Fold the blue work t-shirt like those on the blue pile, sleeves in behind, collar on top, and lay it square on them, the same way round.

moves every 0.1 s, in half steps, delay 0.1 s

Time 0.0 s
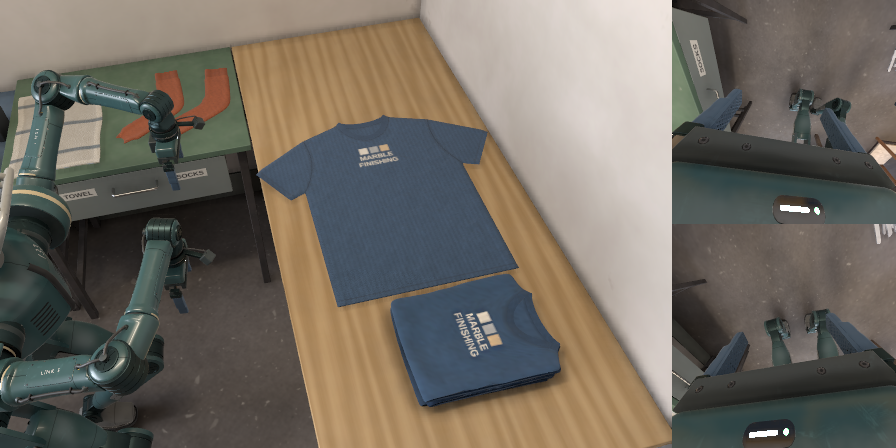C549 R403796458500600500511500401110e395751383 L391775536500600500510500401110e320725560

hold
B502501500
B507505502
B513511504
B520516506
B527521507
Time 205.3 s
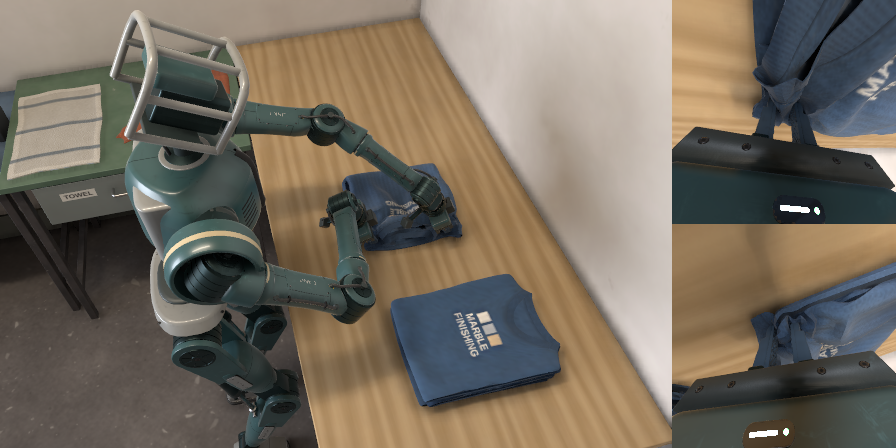C549 R519821518537589526478481596018e503765429 L571823524537590523479484596019e489741541

R501510499500500500493 L497512503500500503492
R501512499500500503494 L499512501500500503493
R501512499500502503495 L500512503501500501494
R500510497499502501495 L499514504501500501495
R500512497499500501495 L499514504501500501495
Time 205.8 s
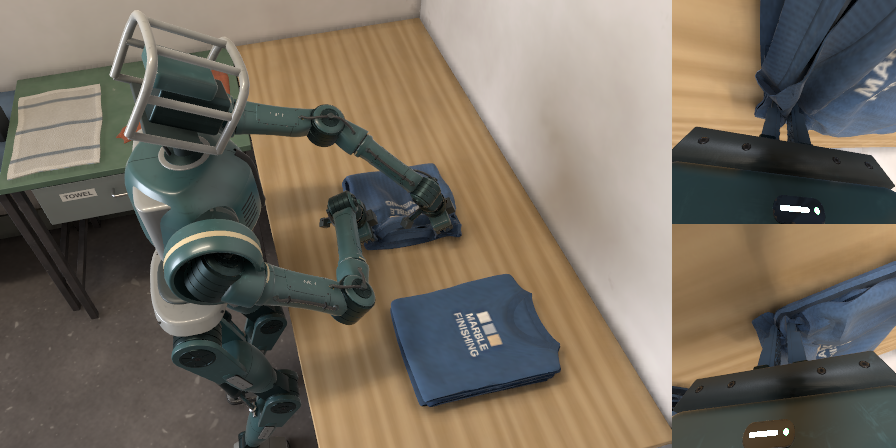C549 R519821518537589527478480596010e503765428 L571823524537590523479484596010e489741541

R501512499 L499512504500500503495
hold
hold
L499512504501500501500
hold
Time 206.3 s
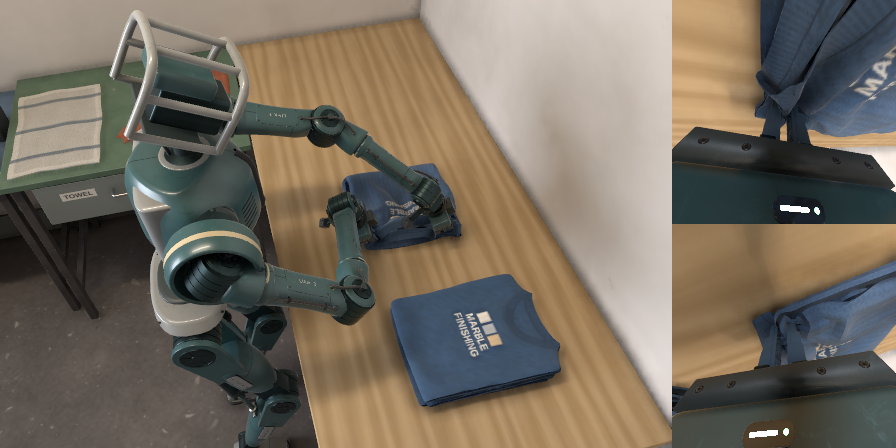C549 R519821518537589527478480595009e503765428 L571823524536590524479483596009e489741540

R501512499500500503500
hold
L500512503501500501500
hold
R500510497
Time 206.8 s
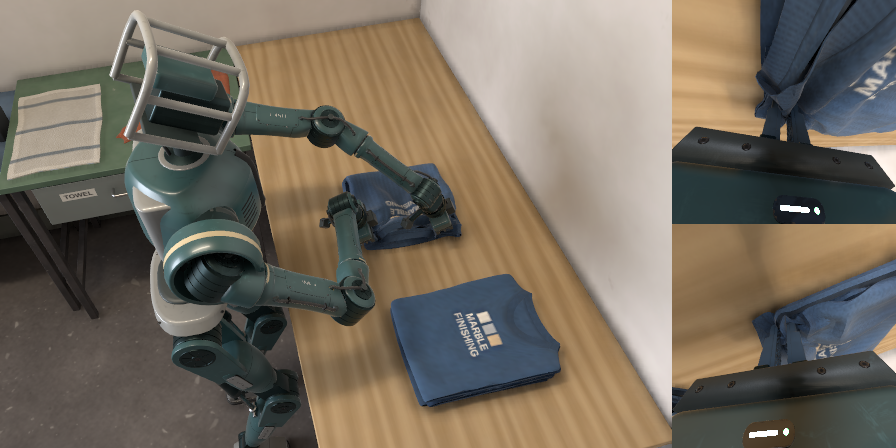C549 R519821518536589528478479595009e503765428 L571823524536590525479482596009e490741539

hold
R501512499
L499514504501500501500
R501512499500500503500 L499512504
hold
hold
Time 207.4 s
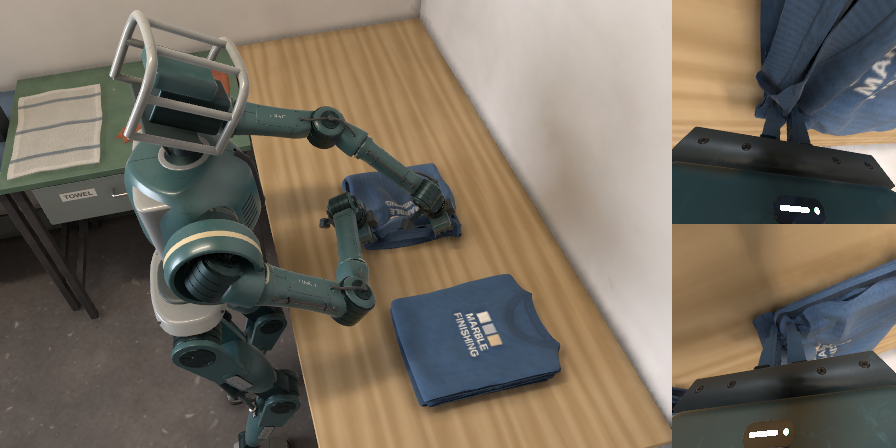C549 R519821518536589528478478595009e503765428 L571823524536589526479481596009e490741539

R500504500 L499504504
R500494500497502503500 L499494504497500503500
R500482503496500504500 L500482506
R499470504494500503500 L499470507
R497460506496500502500 L497462506496500502500
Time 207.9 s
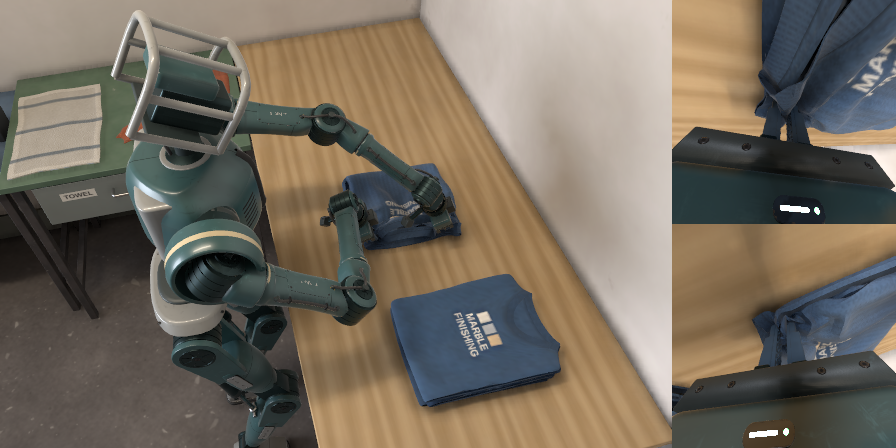C549 R519820518535590527479479596009e504764428 L571821525535590525479482596009e490740541

R499456504496500502500 L497454503
R497450503494500503500 L497448503496500502500
R497444503494500503500 L496444502494500500500
R494440503494500503500 L494440503493500502500
R493438502493498502500 L494438503e498460526
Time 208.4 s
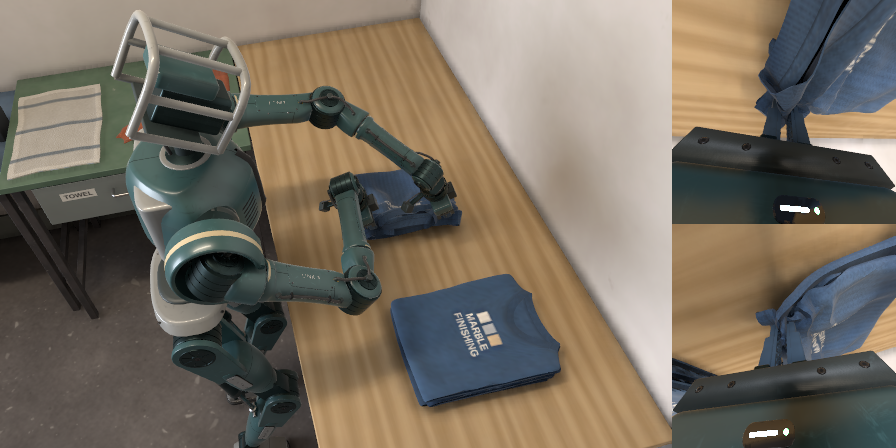C549 R518806519533592523479484596009e507758432 L570807526535591521479486597009e489730551

R494436500493498502500 L493434499494498503500e496454521
R493434499493500504500 L491432497493498502500
R491432497493500504500 L491432497493500502500
R490432496492500503500 L489432495493500502500
R490430493493500502500 L490430493
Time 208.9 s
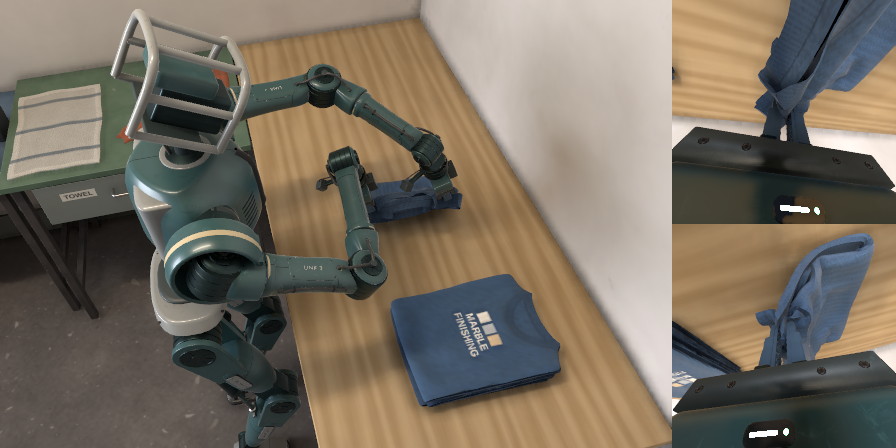C549 R516790519530594518479489597009e510751435 L568792526533593517478490597009e488721556

R487432493493500502500 L488432492496500502500
R488434492492500503500e516446512 L487434490494500503500
R488436492493500504500e520428508 L487436490493500502500e492464512
R488440489494500503500e517428502 L487440490493500502500
R487442488494500503500e513432498 L487440488
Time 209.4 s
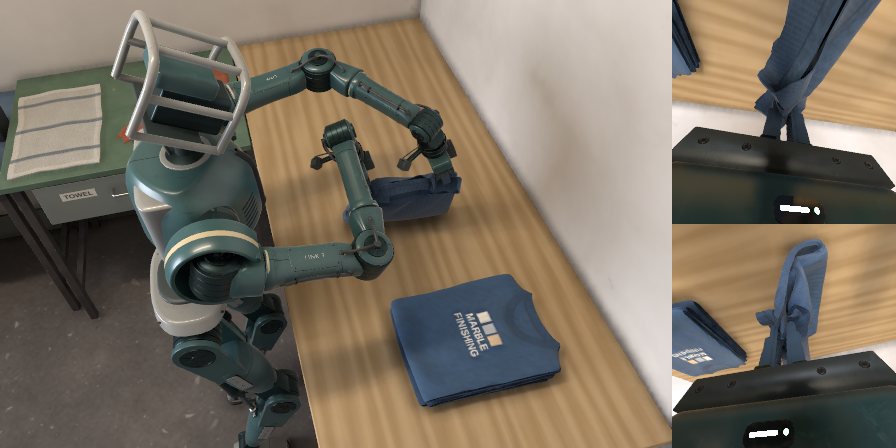C549 R513773517528595511478495598008e513738439 L565774524532594512478495597009e486712560

R487448488494500503500e508438500 L487448488496500502500
R488452489494500503500e506440500 L488452489496500502500
R490460490494500503500e504442498 L490458490496500502500
R491464492e503446497 L493464490497500500500e497490500
R494470492497500500500e501456496 L494472492497500500500e496492502
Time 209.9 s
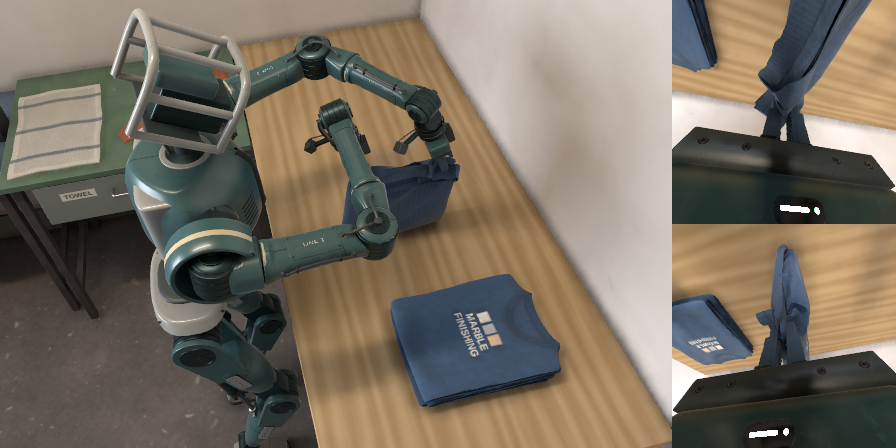C549 R510759514526596507478499598008e515721439 L562760521531595509478498598009e484705561

R494478495e500468497 L494478495e496488502
R497490497499500501500e500484497
L499498499499500501500
R500500500
hold
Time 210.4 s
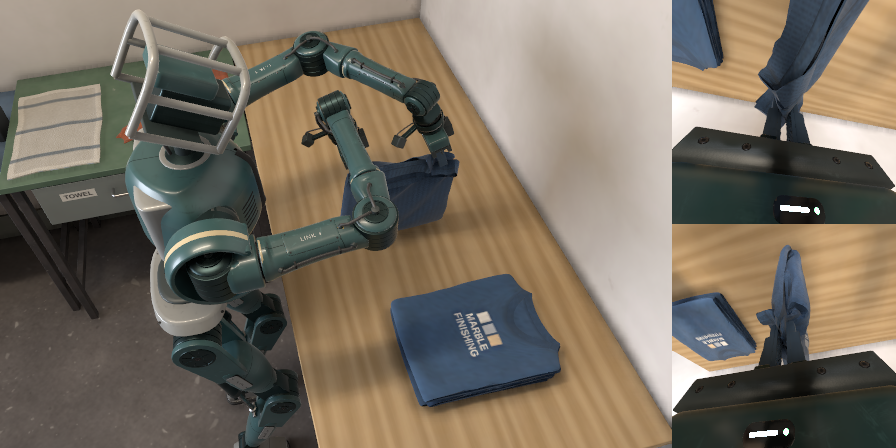C549 R509755512526597505479501598008e515714438 L561756520531595507478500598009e484703562

hold
hold
hold
hold
hold
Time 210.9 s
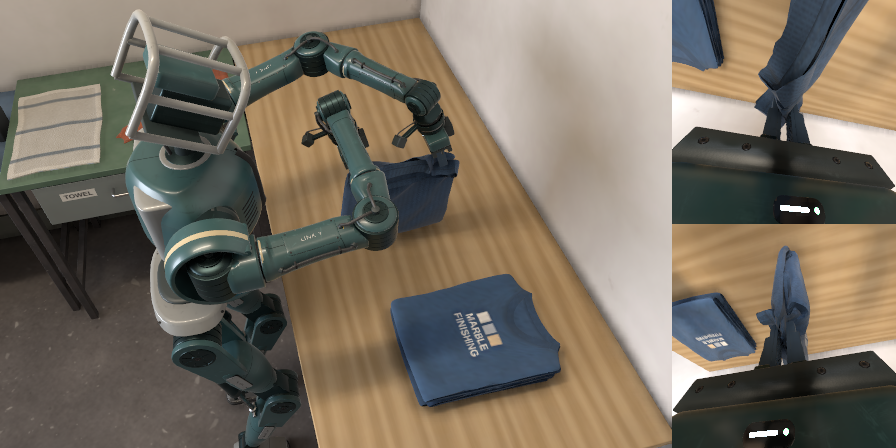C549 R509755512526597505479501598008e515714438 L561756520531595507478500598009e484703562

hold
hold
hold
hold
hold
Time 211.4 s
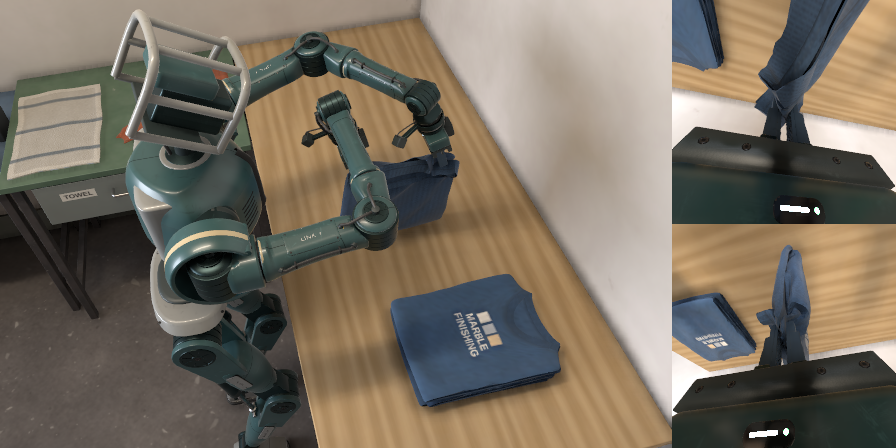C549 R509755512526597505478501598008e515714438 L561756520531595507478500598009e484703562

hold
hold
hold
hold
hold
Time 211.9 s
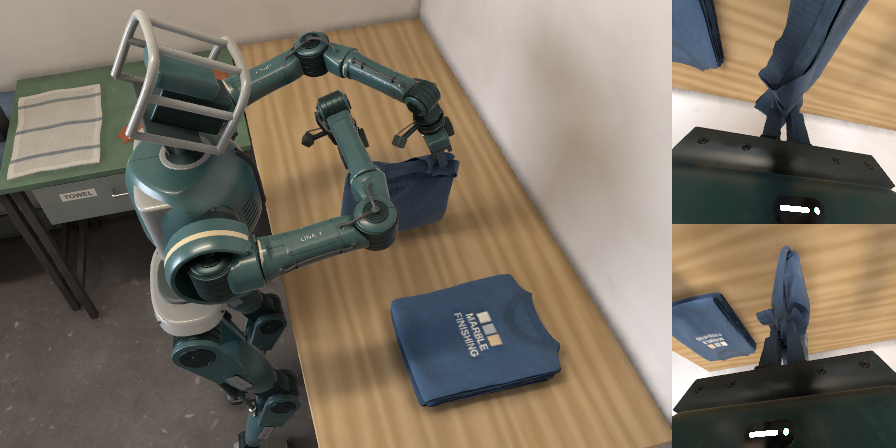C549 R509755512526597505478501598008e515714438 L561756520531595507478500598009e484703562

hold
hold
R500498494501496499500 L499496501500498497500
R500494489501494499500e502484486 L497494500500496497500
R498490484500492500500e504478479 L497492500499492499500
R499490480500490500500e504478476 L496490499499490501500
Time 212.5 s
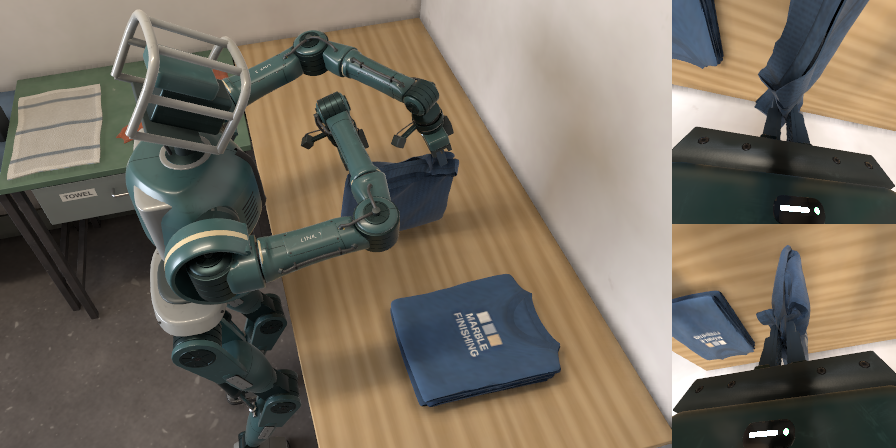C549 R509754511526596506476500597008e516713436 L560755520532595508476500597009e483703562

R499490475499486501500e505482469 L494488500499488501500
R499488469497484500500e505490469 L493486499499486501500
R499484466497482500500 L490484499497482500500
R500484465497480500500 L489484498497480500500
R503484459497480500500 L487484499499478501500
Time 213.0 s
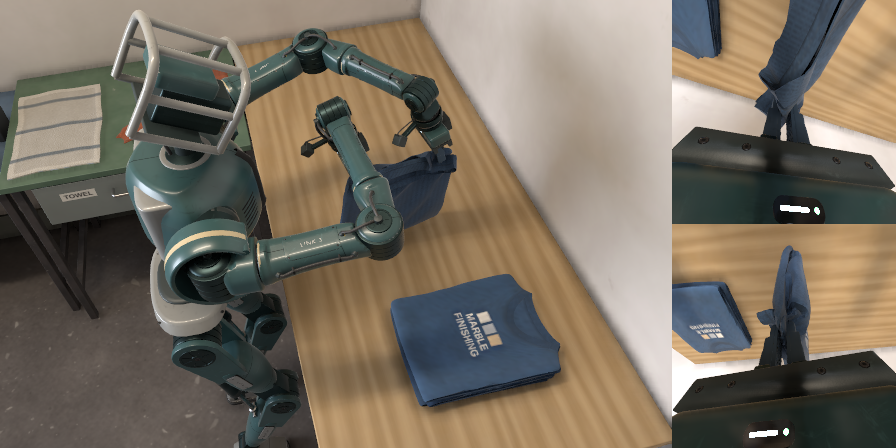C549 R509751503525596509462502593008e517710429 L559752520530595510463502593008e483701561

R503484456497478500500 L486482498497478503500
R503482453497476500500 L484482499496476502500
R504484452497474500500 L482484499497474500500
R506484450497472500500 L477486498497472500500
R508486450497472500500 L477486495496472502500
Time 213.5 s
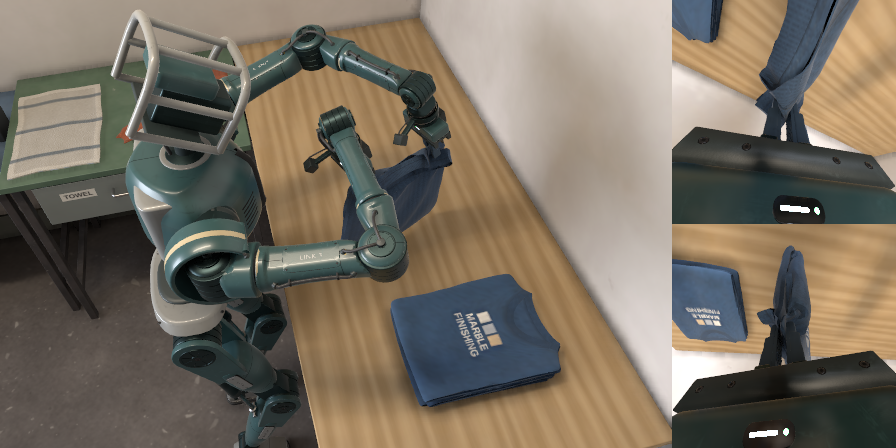C549 R510747492523597512443504582008e518709416 L554747519526596513444504583008e482699561

R508486450497472500500 L476486494496470502500
R510488449496470499500 L474486492496470502500
R513490449496470499500 L471488492497470500500
R514490450496470499500 L470490491497470500500e494484500
R516492451496470499500 L469492490497468500500e494484500
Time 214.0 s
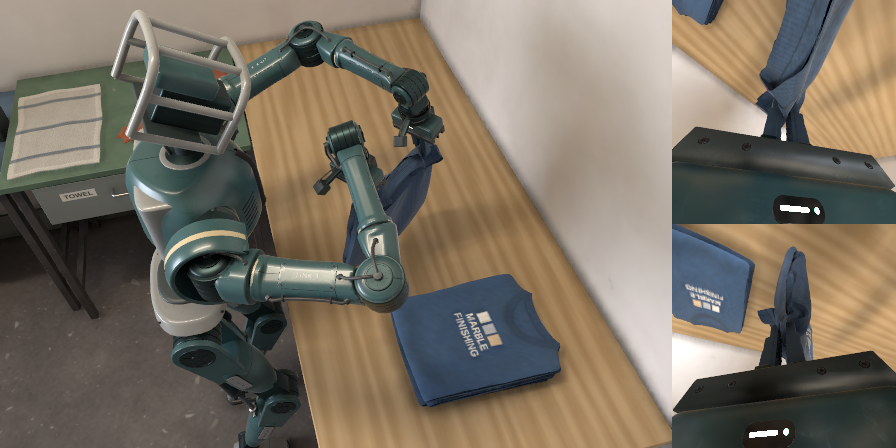C549 R513743478521597515424506564008e517710400 L548744517522596516424507565008e481696561

R516494451499468499500 L467492488496468499500e496490502
R517496453499468499500 L466496487494468500500e496492502
R517498456497468497500 L467498485496468502500
R519498457496468499500 L466498484497468500500
R519500460496470499500 L465500481497470497500
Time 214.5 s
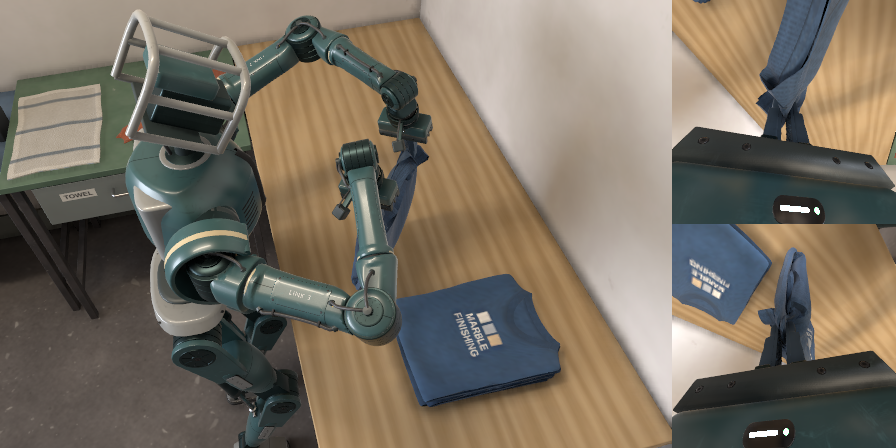C549 R518742466518597519409509540008e513713386 L539743514518597518409509540008e480693561

R520500461497472497500 L465500481497470497500
R520500464499472499500 L465500481496470499500
R520500467499472499500 L467500480496472499500
R517500470499472499500 L468500478497474500500
R516500474500474497500 L471500478499474499500
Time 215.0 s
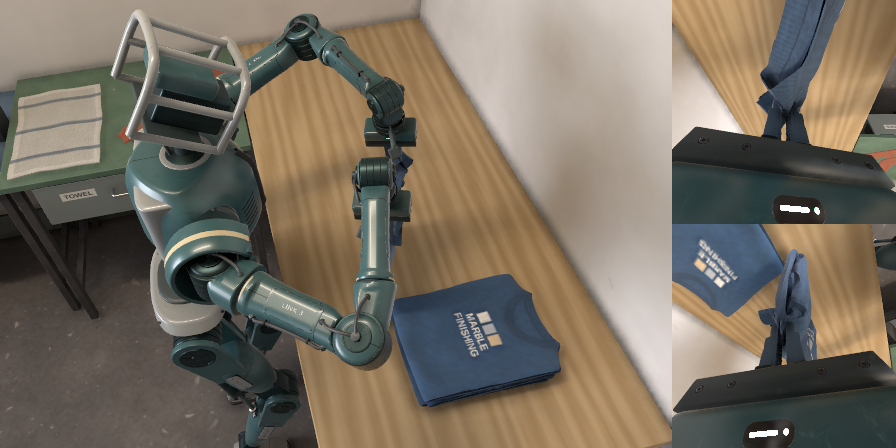C549 R523742457514597521402511515008e508716376 L530743508515597519402512515008e480692561

R516500474500476497500 L471498478499476499500e498486490
R516500477497478497500 L473498480497478497500
R514500480497480497500 L474500481499478499500
R512500484499480499500 L477500481499480499500
R512500484500482500500 L481500482499484499500
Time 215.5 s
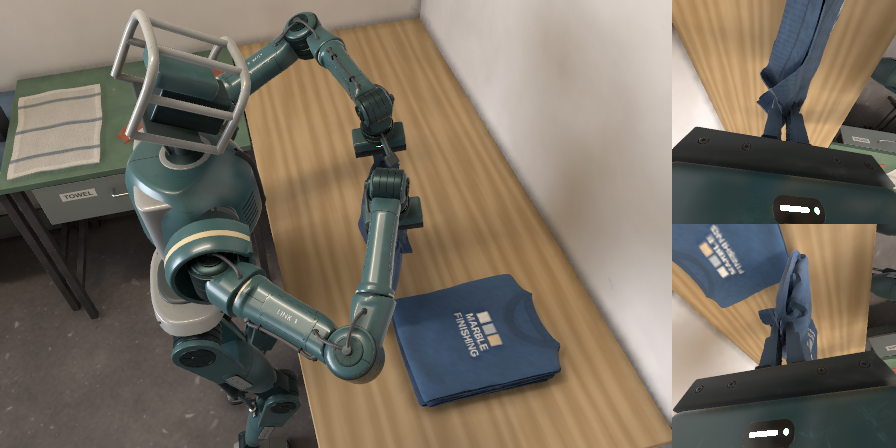C549 R527742451512597523401514494007e505718371 L523743503512597520401514493007e480689558

R510500487499486499500 L484500485499486499500
R508500491500488497500 L484500488499488499500
R507498493500490497500 L487500490500490500500
R505498494500494500500 L493500493500492500500
L497500497
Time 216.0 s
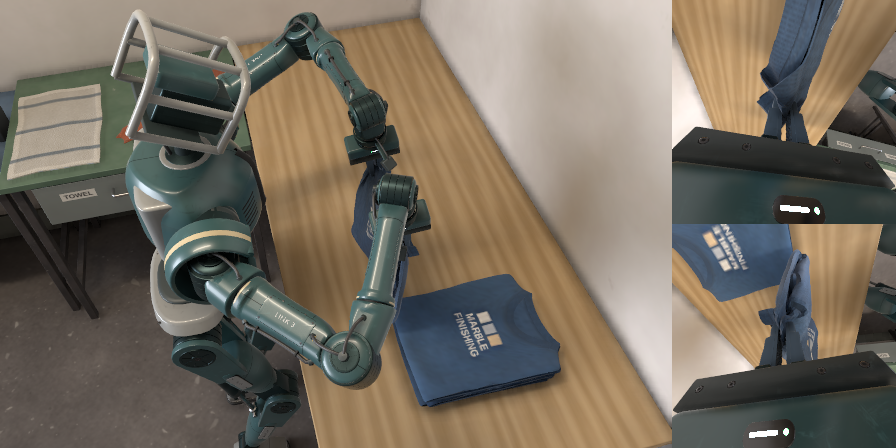C549 R530742448510596525403515482007e503719369 L519743499511597521403515482007e480688556

R501500499
hold
L500498500
hold
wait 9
B500498500
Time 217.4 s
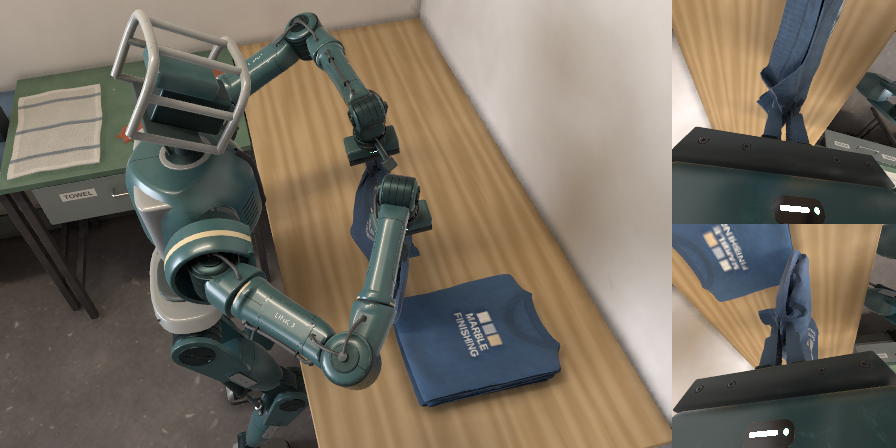C549 R530742448510596525403515482007e503719369 L519743499511597521403515481007e481688556

B500494500
R500500497500498500500 B500489500
R500500497 B500483500
B500477500
B499473500
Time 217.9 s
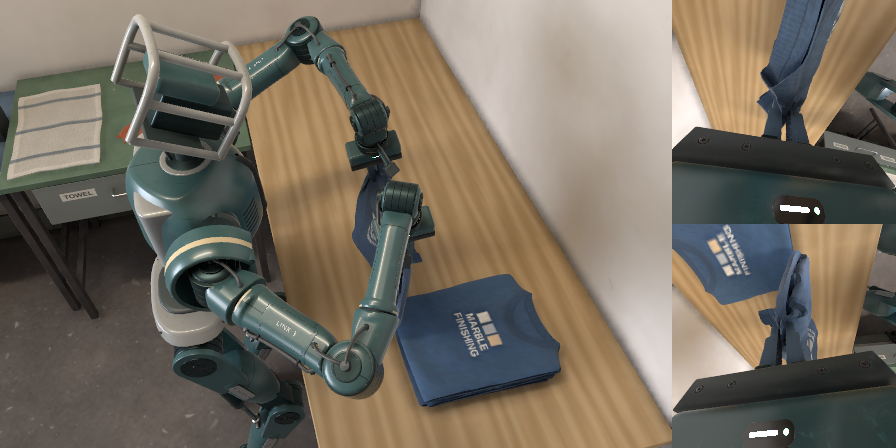C549 R531742443510596525403515481007e504719364 L520743494511597521403515481007e481688552

B499470500
B500467500
B500464500
B500463500
B499462500
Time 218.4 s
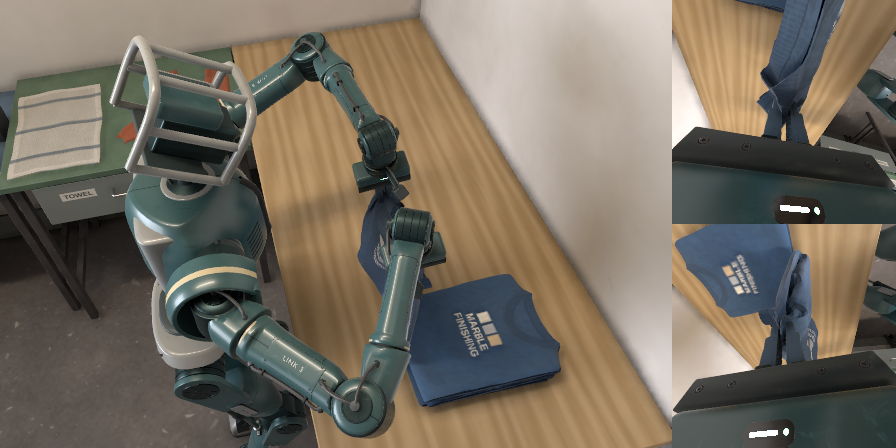C549 R535742426510596525403515481007e507719348 L524743477511597521403515481007e485688536

B499463501
B499465501
B500467500
B500470500
B500473500
